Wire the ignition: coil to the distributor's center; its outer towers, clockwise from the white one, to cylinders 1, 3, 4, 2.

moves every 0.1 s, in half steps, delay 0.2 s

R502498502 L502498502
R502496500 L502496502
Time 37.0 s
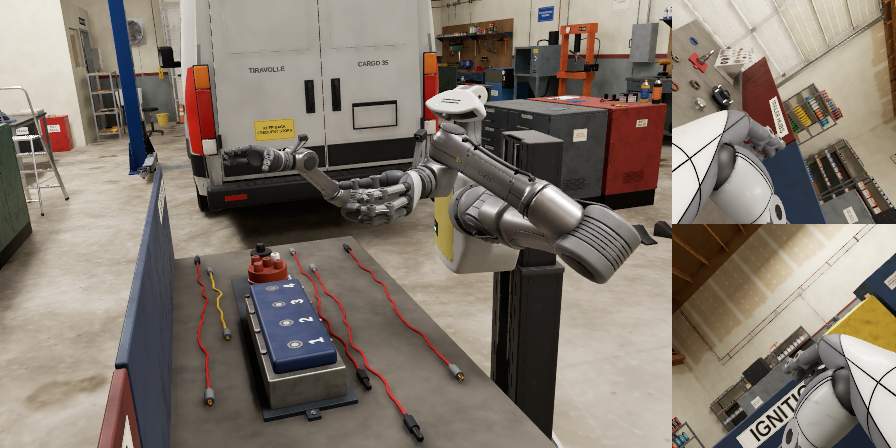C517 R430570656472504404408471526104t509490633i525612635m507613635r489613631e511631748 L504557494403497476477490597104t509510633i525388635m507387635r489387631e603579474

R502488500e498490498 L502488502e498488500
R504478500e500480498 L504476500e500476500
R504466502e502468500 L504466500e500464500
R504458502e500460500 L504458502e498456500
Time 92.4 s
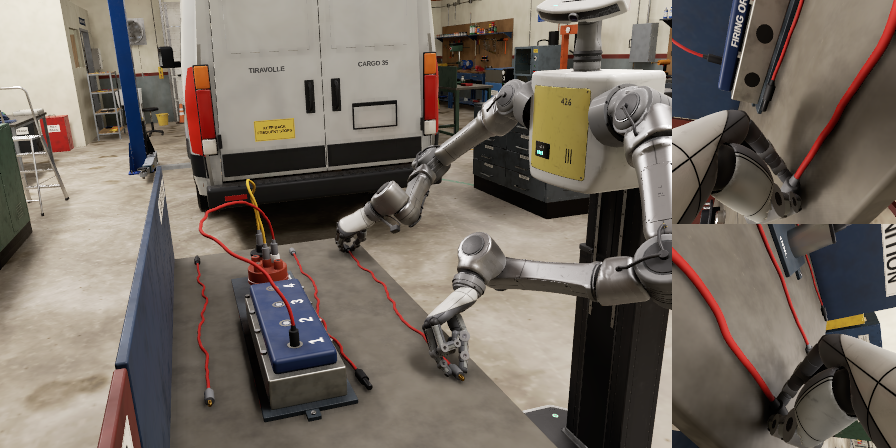C517 R501644667486582555403500475002t516537634i517565635m506547578r489543569e575593723 L548644490514582444597500525006t516466635i517435636m507453580r489457571e637593474

R504498500t504538481m500500497r500500497 L502500500t505458479i508539478m500500497r500500497
R502482500t504537481m500500497r500500497 L502482500t505459479m500500497r500500497e494488494
R502464498t504537481m500500497r500501497 L500462504502500500500t505460479m500500497r500500497
R503446486494500498500t503531486i506466483m500500497r500501497 L487446519510496505500t504463482i507537480m500500497r500500497
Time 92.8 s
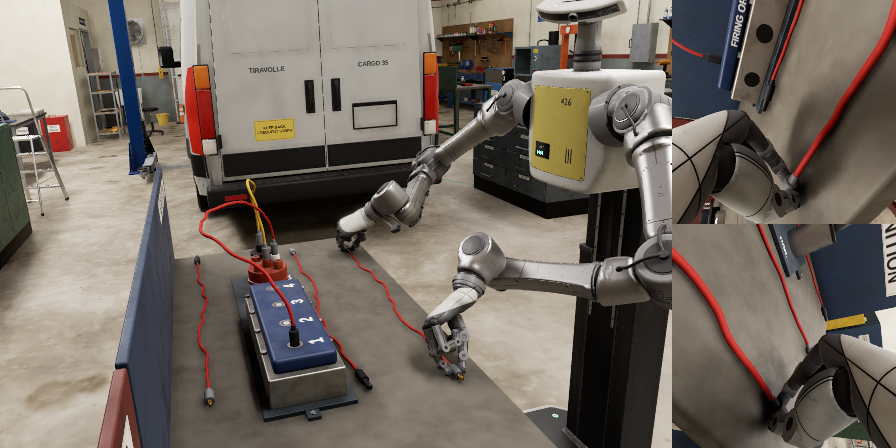C517 R501644667486582555403500475002t517538634i517565635m507547575r490543566e575593723 L548644490514582444597500525002t516463634i517436635m507453577r489457568e637593474

R508440471486500497500t502523491i505474489m500500497r500501497 L473440538517494509500t503470488i506530486m500500497r500499497
R507440464478500494500t501517494i503480492m500500497r500501497 L456440551525492514500t502478492i504523491m500500497r500499497
R501442464474500494500t501517494m500500497 L441442558529492516500t501481493i503520492m500500497r500499497e450504522
R496444468474500494500t501518494m500501497r499501499 L435442561531492518500t502480493m500500497
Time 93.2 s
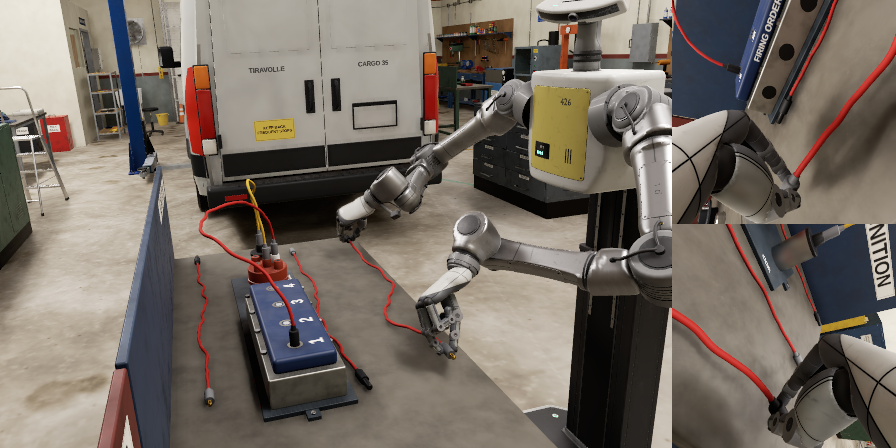C517 R501635664487585551403500475002t516538634i517565635m507547571r489544562e573590723 L545635494513586450596502527003t516463634i517436635m507452573r489456564e634591474

R496444472475500492500t501518494i503481493r499502499e486480503 L437442561531492518500t502478492i502522491m500500497r500499498
R496444476473500492500t501519494e488478505 L443444558531490518500t503474490i505526489m500499498r500498499
R496444480472500494500t502521492i504479492r500501500e491480507 L447444558533490519500t504470487i506529486
R493446483472500494500t501519493i503481493 L454446557533492521500t504466485i507533484m500499499
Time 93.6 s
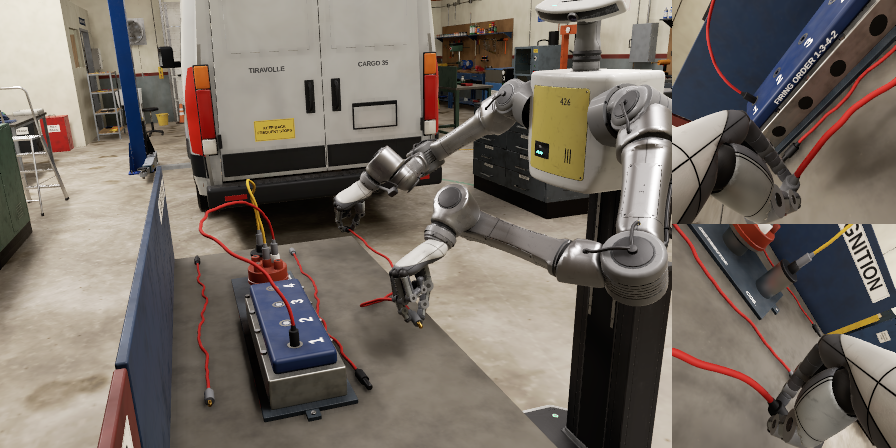C517 R501622656492594533403501475004t516536634i517564635m507548567r489546560e571587723 L529622509503596473593507535004t516464634i517436635m507452569r489455560e623593479

R493446483472500494500t501519493 L458446557533492521500t505463482i508536481
R491446485472500494500t502519494 L464446555531490518500t505459480i508539478
R491448487472500494500t501519494 L468448556531490518500t504463482i507536481
R491448489473500492500t501519494 L474448554533492521500t504464483i507535482e475514532
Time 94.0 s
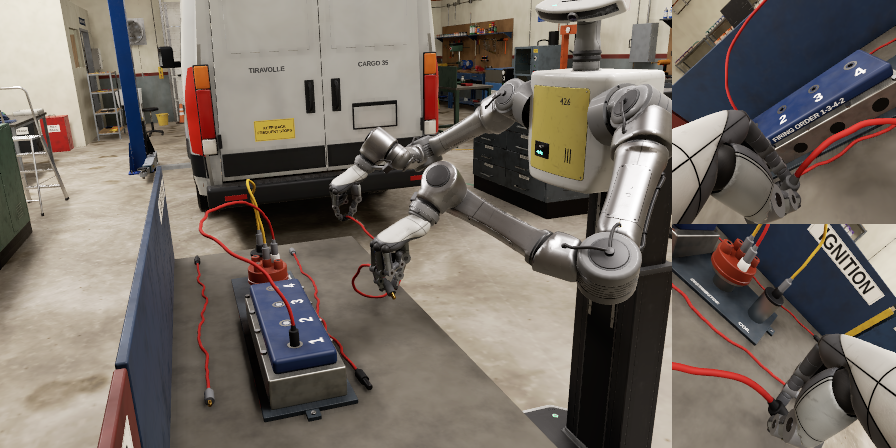C517 R499613651496599516403500475004t516536634i517564635m507548567r489547560e570583725 L520613521492599493590510543004t516463634i517436635m507451568r489454560e615595486

R493450491473500492500t501519493 L480448555533492521500t503470488i505529487e480514531
R493450491472500494500t501519493 L488448553533490519500t502478492i504522491m500500499r500499499
R492450493472500494500t501519493 L494450554533490519500t502481493i503520492
R492452493472500494500t501519494 L500454552531490518500t502481493
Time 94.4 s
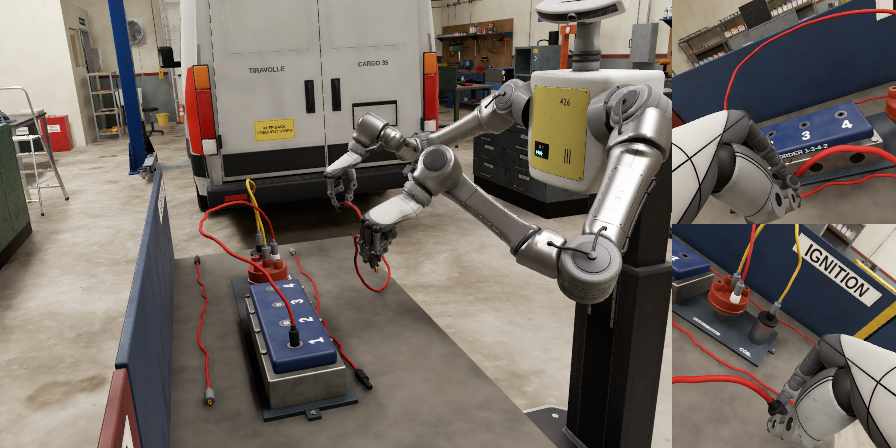C517 R497601648502600494403501475004t516536634i517564635m507548567r489547560e569581727 L512600535477596518585511552004t516463634i518436636m507451567r489453560e610598493

R492452493472500494500t501519494 L504454552531492518500t502481494m500500501
R492454493472500494500t501519494 L510456551533492519500t502480493r500501501
R492456493472500494500t501519493 L516456551533492519500t502479493
R492458493473500492500t501519493 L522458552533490519500t503477492i504521492
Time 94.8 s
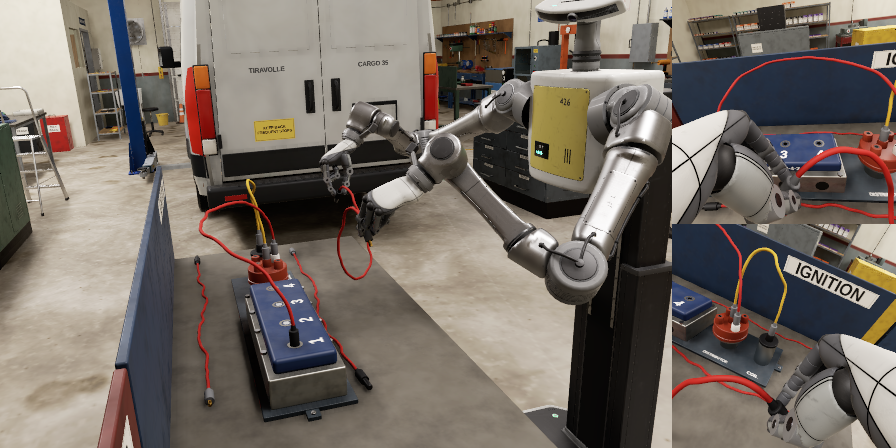C517 R495593646507597476403500474004t516536634i517564635m507548567r489547560e569579728 L511591545465587534580509559004t516464634i517436635m507451567r489453559e608603501

R494458494473500492500t501519493 L524460550531490518500t502479493i503519493e509532545
R495458492474502494500t501519494 L524464550531492518500t503477492i504521491e511530545
R495458490476502494500t501519494 L525466546529492516500t502479493i503521492
R497460486480500496500t501519494 L519470542525494514500t502480493i503520492
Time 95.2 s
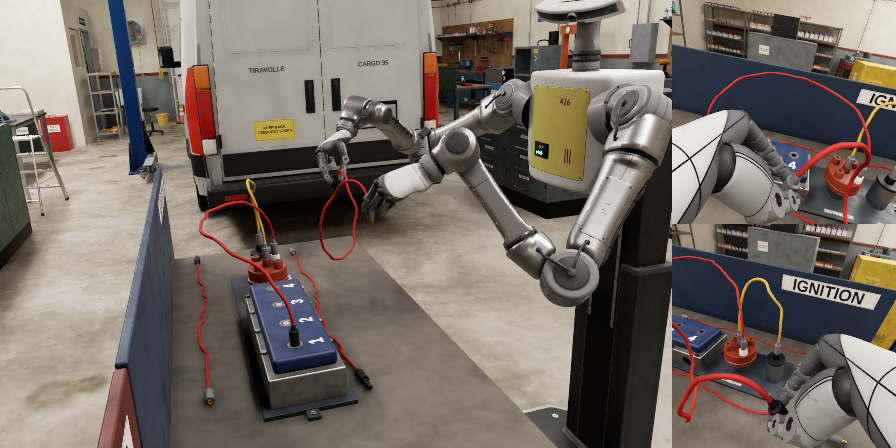C517 R493583644512589455403501474004t516537634i517565635m507548567r489547560e570579728 L515581558449569551574505567004t516464634i517436635m507451568r489454560e609610511

R499464486484500497500t501519493 L509474535517496511500t502480493
R499478490490500497500t501519493 L504484520510498507500t503480493
R500490496496500500500t501519493 Lt503475491i504523490
Rt501518494 Lt503471489i505527488
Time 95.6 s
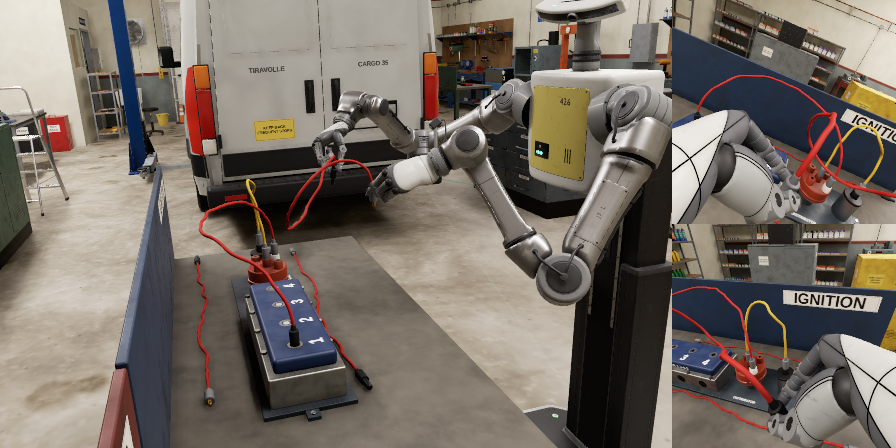C517 R492575641515582444403500475004t516537634i517565635m507548567r489547560e568579727 L517575567441556559571501570004t516464634i517436635m507451568r489454560e610615521

Rt501518494 Lt503479493i504520492
Rt501518494 Lt502480493
Rt501518494 Lt502480493
R504498498t501518494 Lt503480493i502520492
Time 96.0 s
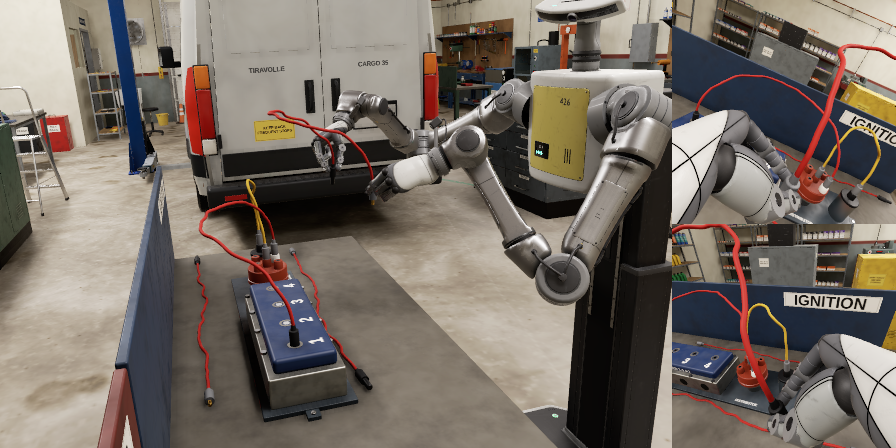C517 R492575641515581443403500475004t516537634i517565635m507548567r489547560e568579727 L517575567441555559571500570004t516464635i518436635m507451568r489454560e610616522

R504498496t501518494 Lt503480493
Rt501518494
Rt501518494
Rt501518494
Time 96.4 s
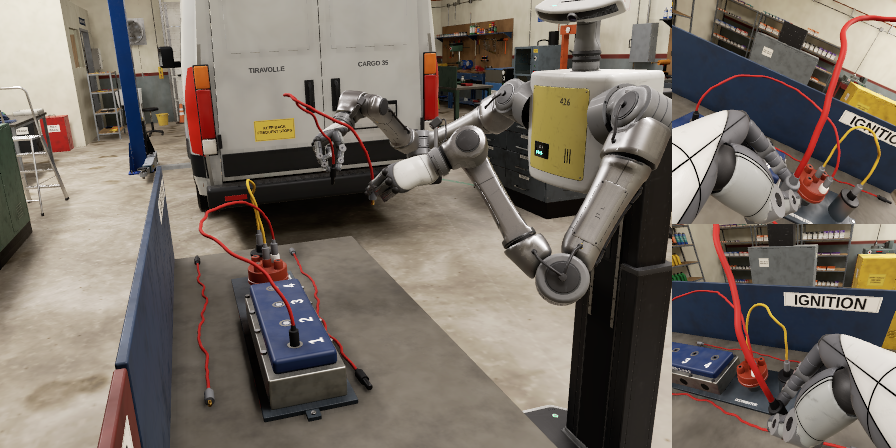C517 R492575641515581443403500475004t516537634i517565635m507548567r489547560e568579727 L517575567441555559571500570004t516464634i517436635m507451568r489454560e610616522

Rt501518494
Rt501518494
Rt501518494
Rt501518494 B502500500
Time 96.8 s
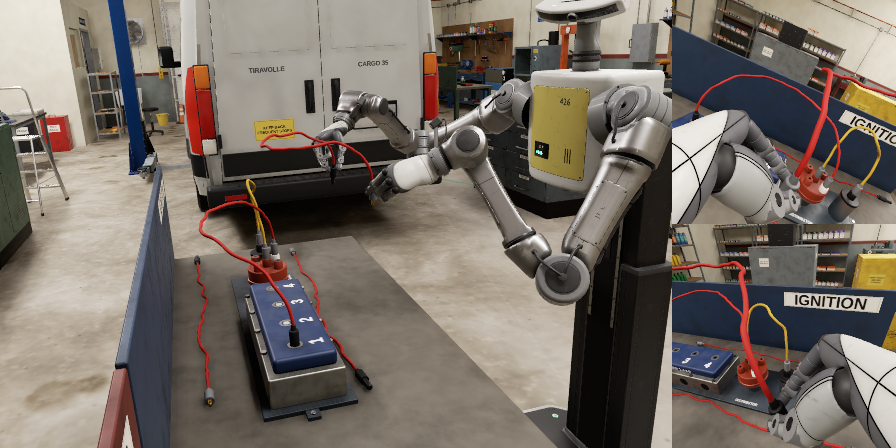C517 R492575641515581444403500475004t516537634i517565635m507548567r489547560e568579727 L517575567441555559571500570004t516464635i517436635m507451568r489454560e610616522

Rt501518494 B508498500
Rt501518494 B518496500
Rt501518494 B529495500
Rt501518494 L494504498 B537493500
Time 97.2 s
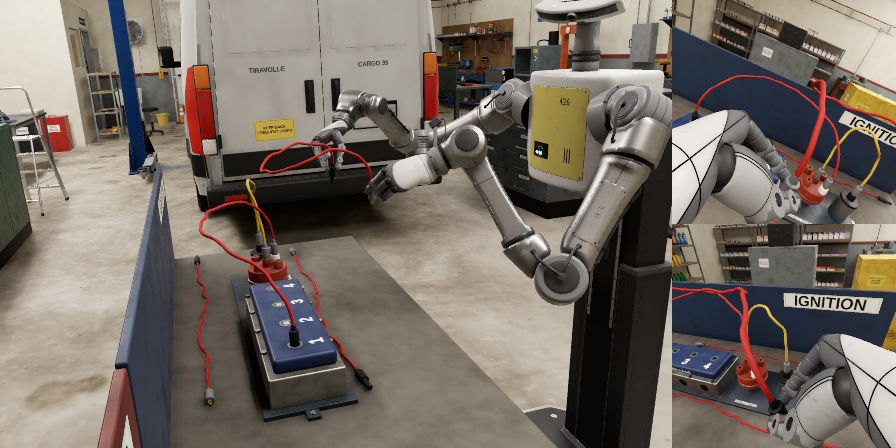C517 R491574641515581444403500475004t516537634i517565635m507548567r489547560e567579727 L516574567441555559571500570004t516464635i517436635m507451568r489454560e609616522

Rt501518494 B544492500
Rt501518494 B549491500
Rt501518494 B552490500
Rt501518494 B551490500
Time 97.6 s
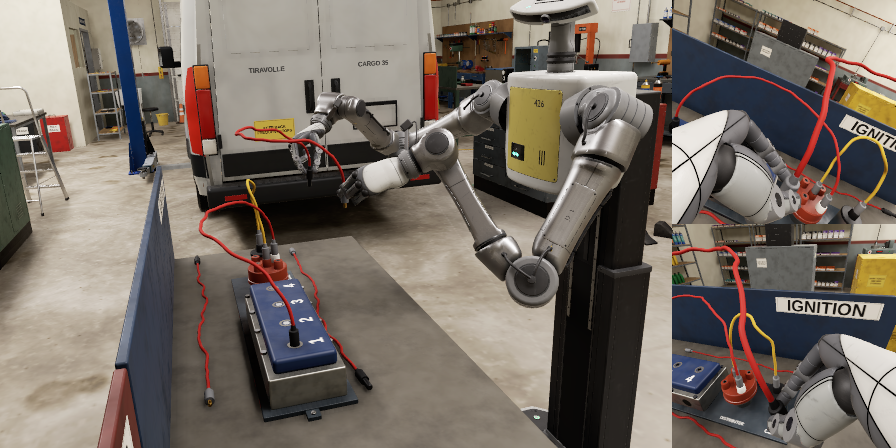C517 R473575639515581443403500475004t516537634i517565635m507548567r489547560e552579725 L498575566441555559571500570004t516464635i517436635m507451568r489454560e594616521

Rt501518494 B549491500
Rt501518494 B546492500
Rt501518494 B539492501
Rt501518494 B531494501
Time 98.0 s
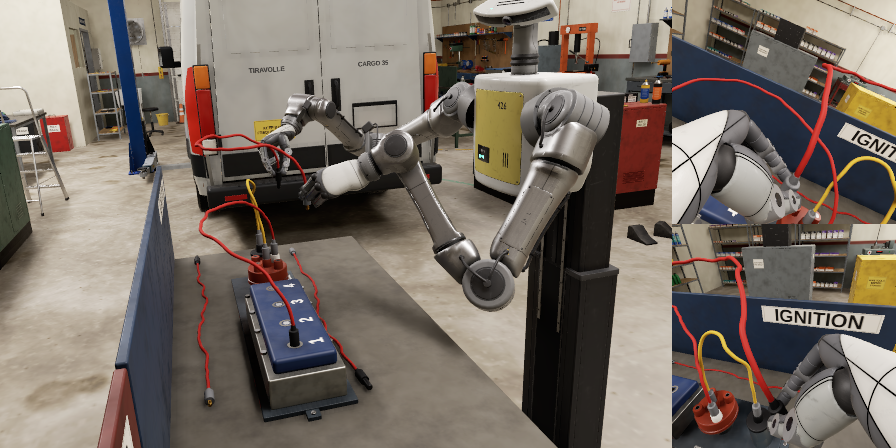C517 R452575638515581443403500475004t516537634i517565635m507548567r489547560e530579724 L476575564441555559571500570004t516464635i517436635m507451568r489454560e572616519

Rt501518494 B522496500
Rt501518494 B512498499
Rt501518494
Rt501518494 L506496498
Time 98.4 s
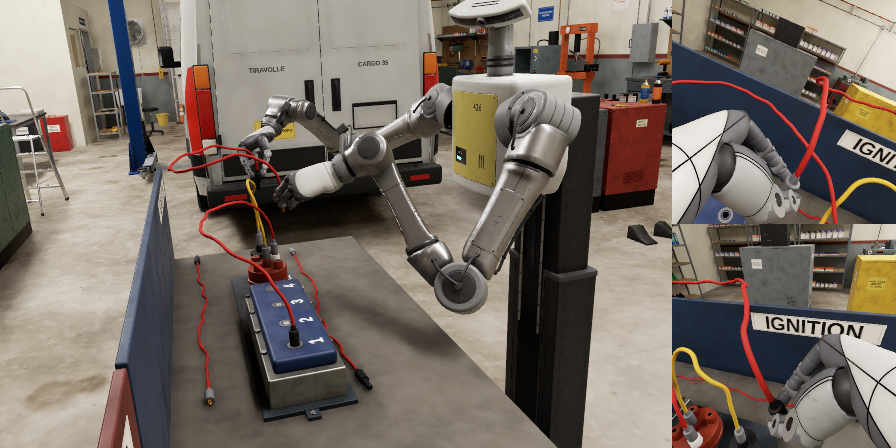C517 R439575637515581444403500474004t516537634i517565635m507548567r489547560e516579723 L464575563441555559571500570004t516464634i517436635m507451568r489454560e559616518

Rt501518494
Rt501518494
Rt501518494
Rt501518494
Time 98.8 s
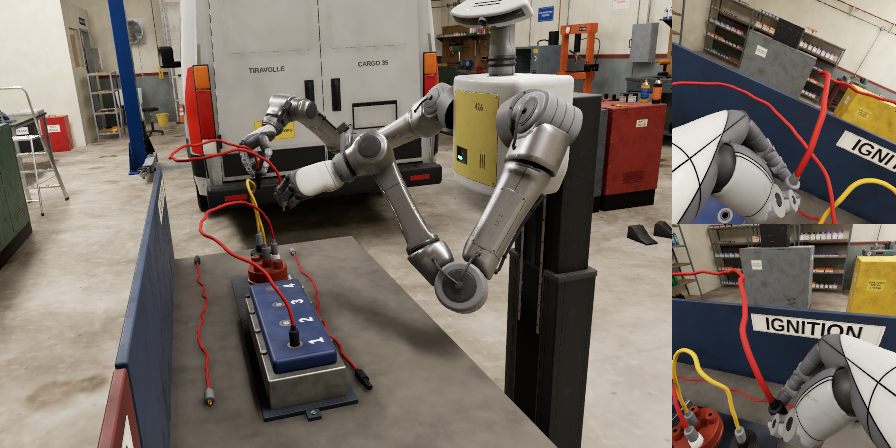C517 R440574637515581444403500474004t516537634i517565635m507548567r489547560e516579723 L465574563441555559571500570004t516464635i517436635m507451568r489454560e557616518

Rt501518494
Rt501518494
Rt501518494
Rt501518494
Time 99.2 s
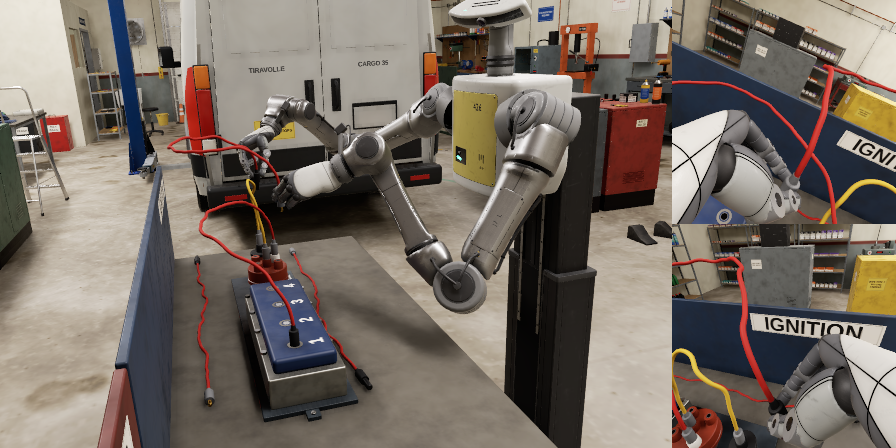C517 R439575637515581443403500474004t516537634i517565635m507548567r489547560e515579723 L464575563441555559571500570004t516464635i517436635m507451568r489454560e557616518

Rt501518494
Rt501518494
Rt501518494
Rt501518494
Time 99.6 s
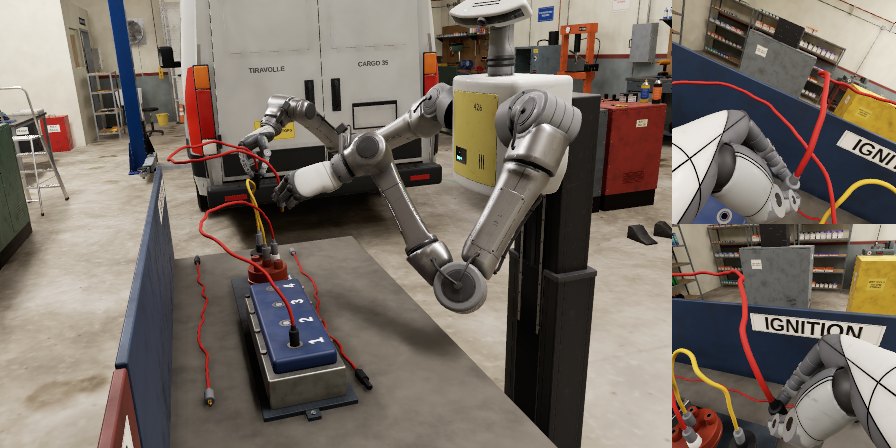C517 R440575637515581444403500475004t516537634i517565635m507548567r489547560e515579723 L464575563441555559571500570004t516464635i517436635m507451568r489454560e557616518

Rt501518494
Rt501518494
Rt501518494
Rt501518494
